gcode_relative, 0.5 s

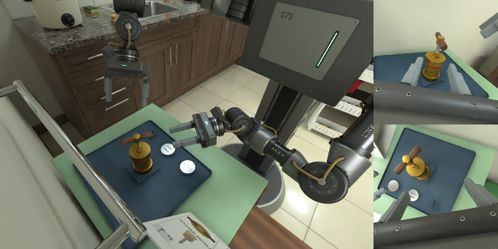R 574 -296 224, 41 31 -86, 60 -80 0, 110. L 520 -119 157, 85 -49 -16, -50 -87 0, 50. Base. Camera 767 173 590, -51 -50 -70, -73 68 4

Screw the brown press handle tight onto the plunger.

M2
